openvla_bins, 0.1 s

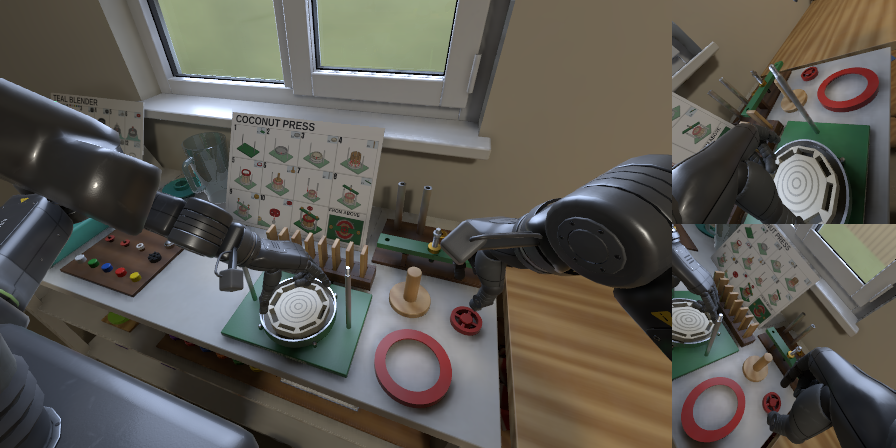R 177 83 408, 3 77 64, -10 -63 77, 21, tips 15 22 124, 15 72 125, 6 43 74, -10 40 66, -21 39 60. L -74 134 578, 10 79 60, -90 33 -28, 86, tips 16 17 120, 17 -109 122, 5 -57 101, -13 -59 106, -26 -76 106. Base. Camera 1288, -4 -77 -64

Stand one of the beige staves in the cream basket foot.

128 128 128 128 128 128 57 128 128 128 128 128 128 128 128 128 128 128 128 128 128 128 128 128 128 128 128 128 193 127 128 128 128 128 128 128 128 128 128 128 128 128 128 122 128 128 128
